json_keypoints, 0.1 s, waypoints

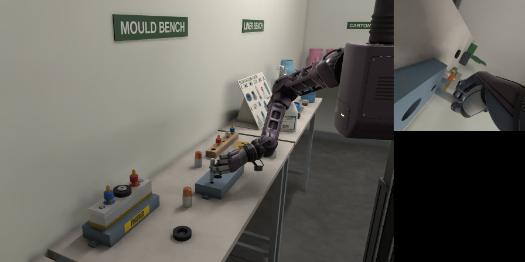R 459 -141 96, 95 -11 -28, 11 99 -1, 10, tips 12 28 104, 19 50 105, 4 51 105, -8 36 47, -18 35 43. Base. Camera 365 852 559, 14 -94 -32, -99 -15 0
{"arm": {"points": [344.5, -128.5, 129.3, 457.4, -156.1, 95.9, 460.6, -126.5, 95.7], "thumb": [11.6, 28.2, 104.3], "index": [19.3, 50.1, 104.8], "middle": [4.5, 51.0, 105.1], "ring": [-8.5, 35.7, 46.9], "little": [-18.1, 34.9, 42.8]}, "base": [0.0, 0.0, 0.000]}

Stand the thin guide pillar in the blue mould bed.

{"arm": {"points": [345.6, -130.3, 128.5, 458.0, -151.7, 91.0, 460.2, -131.8, 91.5], "thumb": [12.2, 45.2, 98.3], "index": [18.1, 42.7, 102.1], "middle": [4.4, 42.2, 101.1], "ring": [-8.6, 35.9, 46.6], "little": [-17.6, 34.1, 43.4]}, "base": [0.1, 0.1, 0.000]}
